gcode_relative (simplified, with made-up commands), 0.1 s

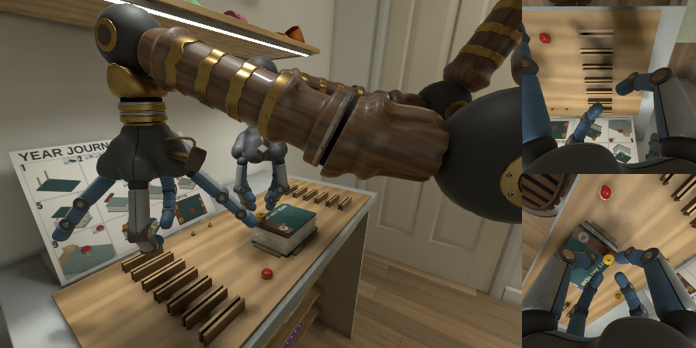R 586 75 929, 0 0 -100, 100 -7 0, 38, tips 0 -29 179, 29 0 178, 0 29 179, -29 0 178. L 586 334 956, -1 0 -100, -71 71 1, 38, tips 0 29 163, 146 0 158, 0 -29 163, -146 0 157. Base. Camera 249 504 1168, 59 -75 -30, -79 -61 -1

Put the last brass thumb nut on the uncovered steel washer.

T1 G91 G1 X3.9 Y-3.0 Z0.3 A0.0 B0.0 C0.8 S37.4
T2 G91 G1 X0.0 Y0.0 Z0.0 A0.0 B0.0 C0.0 S37.5
